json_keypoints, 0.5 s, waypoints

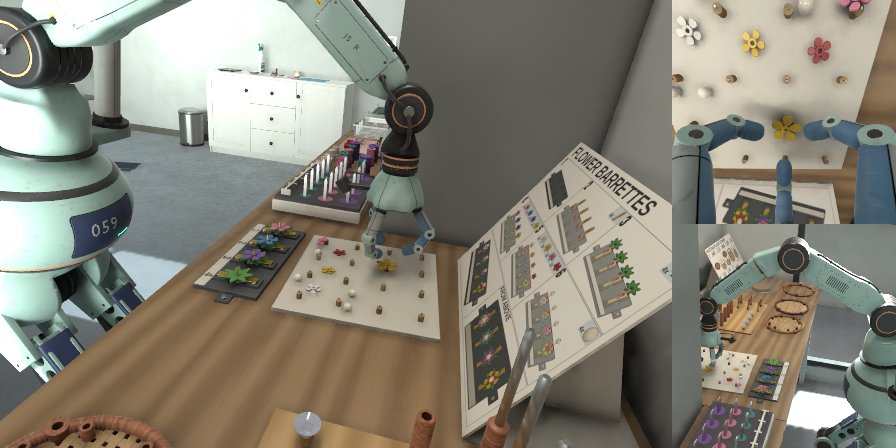R 582 65 49, 1 0 -100, 45 90 0, 47, tips 0 -32 133, 27 15 133, -27 16 132. Base. Camera 626 -591 383, -19 89 -41, 97 25 8
{"arm": {"points": [581.6, 64.8, 169.4, 567.5, 34.6, 49.3, 597.4, 94.7, 49.5], "thumb": [0.0, -31.7, 132.5], "index": [27.3, 15.4, 132.9], "middle": [-27.5, 16.0, 132.3]}, "base": [0.0, 0.0, 0.000]}

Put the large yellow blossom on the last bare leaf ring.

{"arm": {"points": [582.5, 63.5, 138.5, 569.4, 33.0, 18.4, 597.4, 93.8, 18.6], "thumb": [0.0, -31.8, 132.5], "index": [27.4, 15.4, 132.8], "middle": [-27.5, 16.1, 132.2]}}
